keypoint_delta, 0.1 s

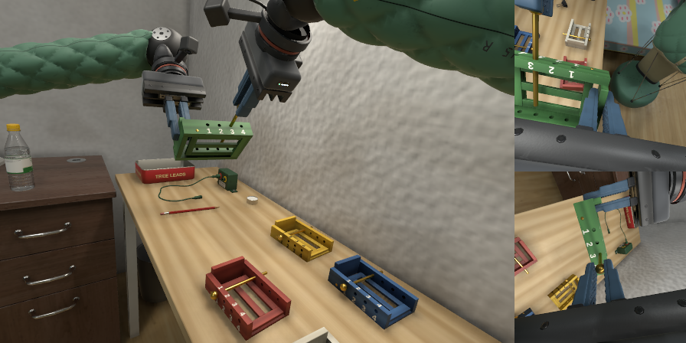R -23 18 454, -35 70 62, -32 -72 62, 12. L -130 78 474, 33 71 -62, -88 -1 -48, 9. Camera 350, 3 28 96, 100 -10 0

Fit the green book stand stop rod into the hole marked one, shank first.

R514470474496492507504510492 L500500500507499504492499496
